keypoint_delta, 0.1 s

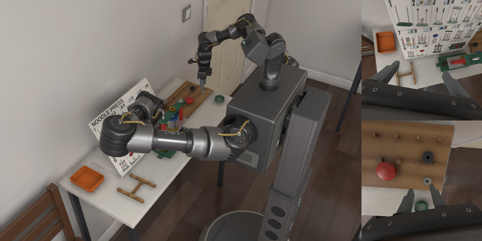R 123 1243 1739, 0 100 0, 26 0 97, 40. L -178 1070 1123, -28 87 40, 82 0 58, 110. Base. Camera 1322, 0 66 75, 100 1 0

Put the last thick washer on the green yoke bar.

R507513519500500501500500501 L500500500499500500499499500 B500500500
